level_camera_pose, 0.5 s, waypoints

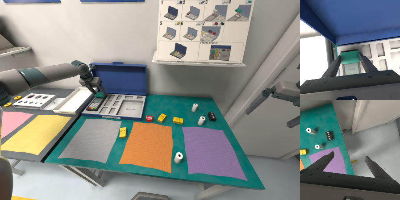R 513 340 287, 9 99 14, 86 0 -52, 128. L -394 483 645, 4 95 31, 99 -1 -10, 72. Base. Head 6 40. Camera 550, 0 65 76, 100 0 0
R628585322509599514586500448128 L401621411504595531599499490072 B500500500 E500500

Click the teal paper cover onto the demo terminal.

L402623411504595531599499490062 E500499
